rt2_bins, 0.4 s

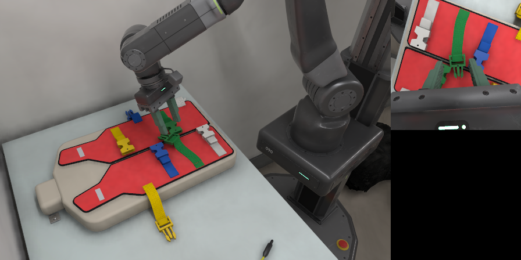R 421 -228 124, -9 32 -94, 96 26 -1, 46. Camera 798 310 746, -47 -54 -70, -76 65 1

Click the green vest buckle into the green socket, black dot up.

0 127 132 114 126 126 126 148
